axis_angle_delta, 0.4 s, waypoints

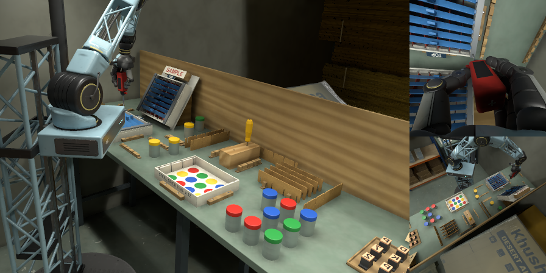R 49 764 213, -10 14 -99, -73 66 17, 36, tips 0 -25 174, 30 25 179, 0 34 179, -30 -2 173. Base. Camera 480 -1136 672, 2 93 -37, 100 0 6

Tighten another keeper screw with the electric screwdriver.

position: 0.1 -0.1 -0.2; rotation: -0.09 0.04 1.00 1.4; gripper: 2.1; thumb: 0.0 1.8 -0.7; index: 0.0 -1.3 -0.4; middle: 0.0 -2.1 -0.5; ring: 0.0 -0.2 -0.1
base: 0.0 0.0 0.0
